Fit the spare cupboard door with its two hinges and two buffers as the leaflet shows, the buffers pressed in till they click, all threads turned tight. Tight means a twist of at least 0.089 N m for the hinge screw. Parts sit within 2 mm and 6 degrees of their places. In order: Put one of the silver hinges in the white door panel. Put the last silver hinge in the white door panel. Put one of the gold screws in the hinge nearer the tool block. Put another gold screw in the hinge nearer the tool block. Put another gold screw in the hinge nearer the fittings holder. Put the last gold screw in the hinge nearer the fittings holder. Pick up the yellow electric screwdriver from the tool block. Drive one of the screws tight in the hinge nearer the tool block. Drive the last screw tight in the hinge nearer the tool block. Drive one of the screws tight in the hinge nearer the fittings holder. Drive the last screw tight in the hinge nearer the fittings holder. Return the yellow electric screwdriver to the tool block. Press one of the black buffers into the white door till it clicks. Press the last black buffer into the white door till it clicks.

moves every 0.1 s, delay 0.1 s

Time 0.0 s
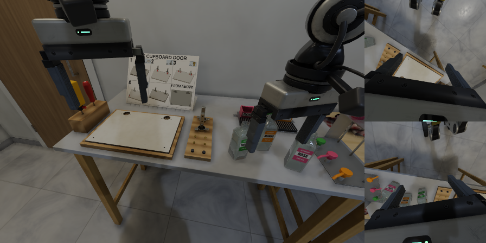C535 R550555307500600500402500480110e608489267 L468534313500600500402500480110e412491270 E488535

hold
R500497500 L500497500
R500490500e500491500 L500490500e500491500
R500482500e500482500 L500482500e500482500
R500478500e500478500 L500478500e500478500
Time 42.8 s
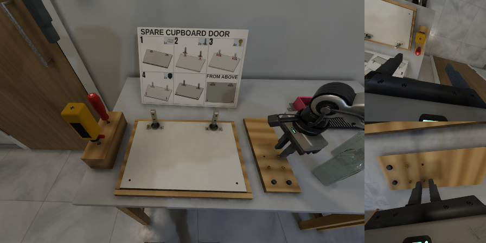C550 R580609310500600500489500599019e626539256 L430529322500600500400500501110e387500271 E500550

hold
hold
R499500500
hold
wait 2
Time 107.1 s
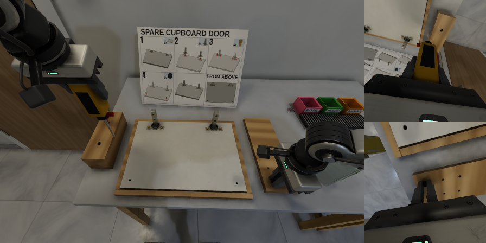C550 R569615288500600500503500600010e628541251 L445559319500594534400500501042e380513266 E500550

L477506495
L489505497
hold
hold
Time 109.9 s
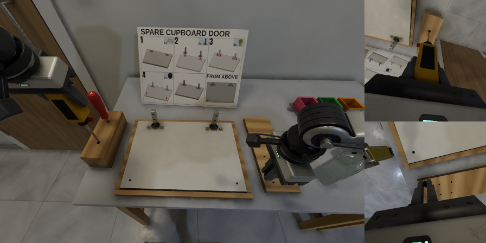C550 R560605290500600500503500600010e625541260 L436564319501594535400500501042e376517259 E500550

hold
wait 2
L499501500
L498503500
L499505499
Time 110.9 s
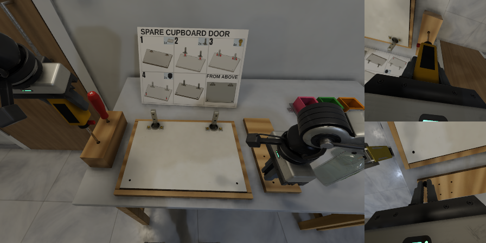C550 R560605290500600500503500600010e625541260 L435567319501594535400500501042e376518259 E500550

L500506500
hold
hold
hold
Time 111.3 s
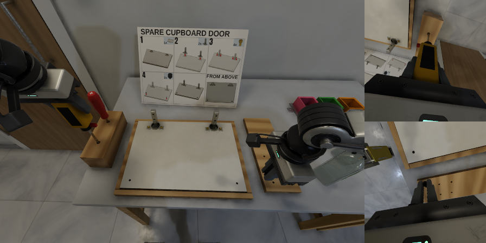C550 R560605290500600500503500600010e625541260 L435569319501594535400500501042e376519259 E500550

L500503500
L500507499
L500508499
L500507500
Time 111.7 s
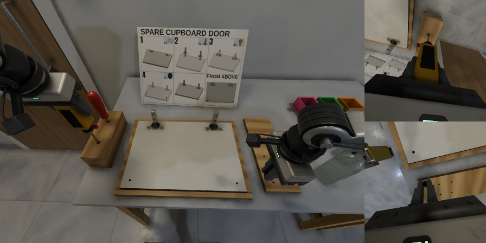C550 R560605290500600500503500600010e625541260 L436572319501594535400501501042e375520259 E500550

L500507500
L500507500
L500504500
hold
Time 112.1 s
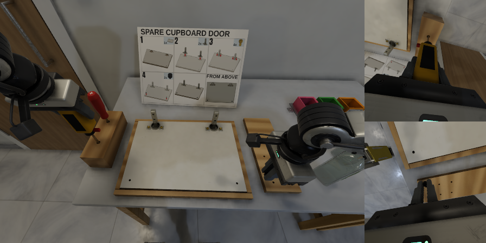C550 R560605290500600500503500600010e625541260 L436575319501594535400501501042e375521259 E500550

hold
L500505500
L500510500
L500512500
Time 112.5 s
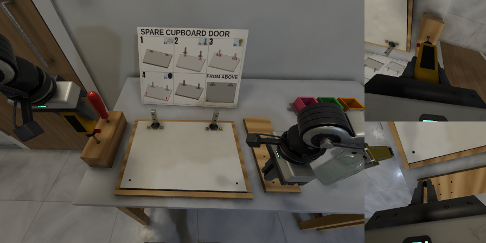C550 R560605290500600500503500600010e625541260 L436577319501594535400501501042e375521259 E500550

L500510500
L500508500
L500505500
hold
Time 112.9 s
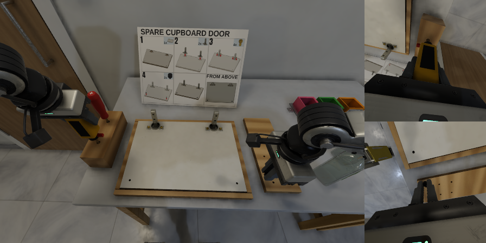C550 R560605290500600500503500600010e625541260 L436581319501594535400500501042e375522260 E500550

hold
R488500501 L500503500500500500528
R475500502
R465499498
R461498492
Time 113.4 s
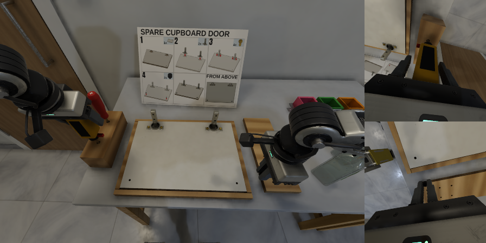C550 R553605290500600500503500600010e619546269 L436581319501594535400500501070e375523260 E500550

R470504491
R483510495 L500498500
R494509498 L500490497
R499506499 L500481494
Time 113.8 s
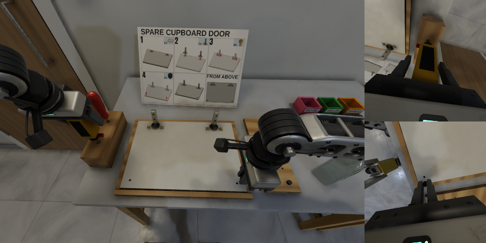C550 R542607287500600500503500600010e613551276 L436581318501594535400500501070e375522259 E500550

L500470490
L500463487
L497460485e497490487
L493461483
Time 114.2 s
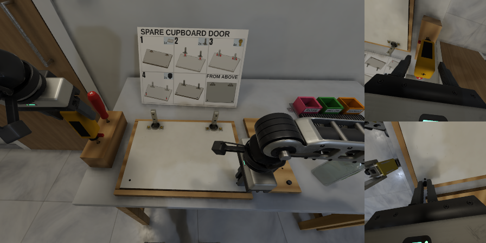C550 R542608287500600500503500600010e613551276 L435567314501594535400500501070e374519254 E500550

L482473481
L472486481
L472494484
L481497489
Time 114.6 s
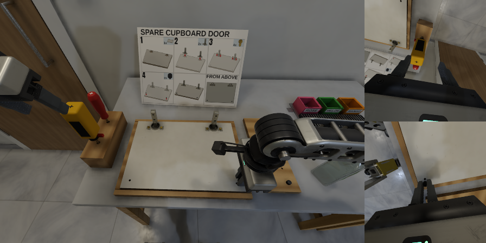C550 R542608287500600500503500600010e613551276 L426557306501594535400501501070e371525242 E500550

L491499495
hold
hold
hold
L500500500
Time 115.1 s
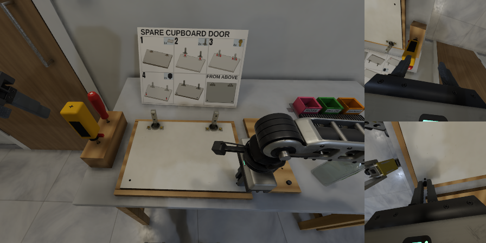C550 R542608287500600500503500600010e613551276 L423556304501594535400500501070e371526239 E500550

hold
hold
R500500499
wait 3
R498504500
R497508500
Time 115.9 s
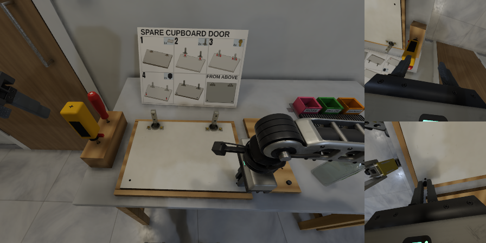C550 R542608287500600500503500600010e612552276 L423556304501594535400500501070e371526239 E500550

R498509500
R500508500
R501506500
R500505500
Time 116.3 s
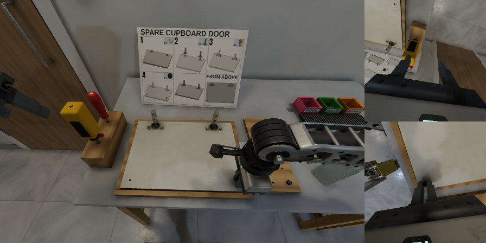C550 R541612287500600500503500600010e612553276 L423556304501594535400500501070e371526239 E500550

hold
hold
hold
R500500500500500500510
R500500500500500500508
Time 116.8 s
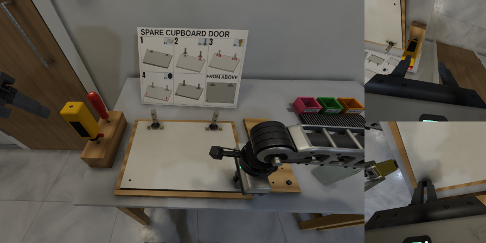C550 R541613287500600500503500600010e612554276 L423556304501594535400500501070e371526239 E500550

hold
hold
R500497500
R500491500
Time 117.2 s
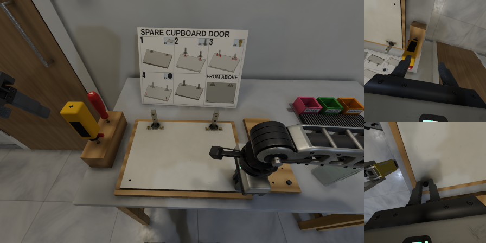C550 R541612287500600500503500600018e612554276 L423556304501594535400500501070e371526239 E500550

R500489501500500500482
hold
R500499500
hold
